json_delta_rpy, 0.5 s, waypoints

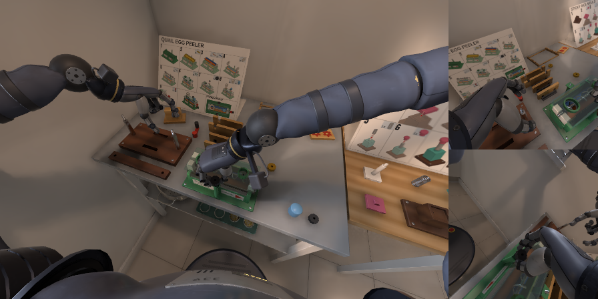R 340 58 116, 1 0 -100, -10 100 0, 19, tips 15 29 124, 25 63 125, 6 63 125, -10 42 56, -22 42 51. L 483 228 193, -17 -39 -91, -91 42 0, 64, tips 15 -7 124, 24 -86 125, 7 -86 126, -10 -40 66, -22 -39 59. Base. Head 6 52. Camera 124 8 543, 61 7 -79, 11 -99 0

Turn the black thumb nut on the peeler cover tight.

{"right": {"position": {"x": -0.7, "y": -0.5, "z": 0.6}, "rotation": {"roll": -0.1, "pitch": -0.1, "yaw": -31.8}, "grip": 0.04, "thumb": {"thumb_x": 1.6, "thumb_y": 15.1, "thumb_z": -4.4}, "index": {"index_x": -2.5, "index_y": -7.7, "index_z": -2.0}, "middle": {"middle_x": -0.3, "middle_y": -6.6, "middle_z": -2.6}, "ring": {"ring_x": 0.0, "ring_y": 1.0, "ring_z": -0.5}, "little": {"little_x": 0.5, "little_y": -0.4, "little_z": 0.2}}, "left": {"position": {"x": 0.1, "y": 0.2, "z": 0.0}, "thumb": {"thumb_x": -0.8, "thumb_y": -0.2, "thumb_z": 0.0}, "index": {"index_x": 0.0, "index_y": -0.2, "index_z": 0.3}, "middle": {"middle_x": 0.0, "middle_y": -0.5, "middle_z": 0.0}, "ring": {"ring_x": -0.1, "ring_y": -0.8, "ring_z": -0.7}, "little": {"little_x": 0.4, "little_y": -0.4, "little_z": -0.3}}}
